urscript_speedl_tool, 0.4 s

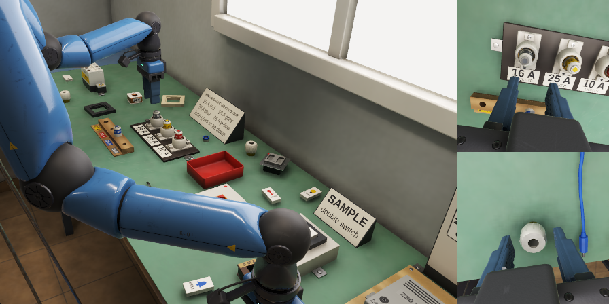R 87 591 416, 0 100 0, 54 0 -84, 54. L -217 513 1208, 0 100 0, 53 0 -85, 38. Base. Camera 635, 2 50 86, 100 -4 0

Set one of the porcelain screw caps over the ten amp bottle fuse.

speedl(in_tool([0.000, 0.001, 0.024, 0.00, 0.00, 0.00]), a=5) # right
rq_move(109) # right
speedl(in_tool([0.000, 0.000, 0.000, 0.00, 0.00, 0.00]), a=5) # left
rq_move(153) # left
set_base([0.000, 0.000, 0.000])
